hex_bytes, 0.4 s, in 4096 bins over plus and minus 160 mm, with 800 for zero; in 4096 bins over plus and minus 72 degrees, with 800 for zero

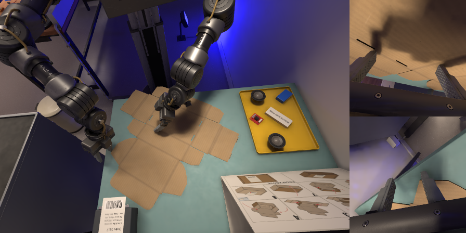R -343 648 204, -15 94 -30, 42 34 84, 48. L -137 652 366, -57 82 0, 4 3 -100, 110. Base. Camera 1522, -8 87 49, 100 9 0

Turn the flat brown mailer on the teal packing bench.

59B6A68857FA78069090B8008008008017FD7FA000800800800
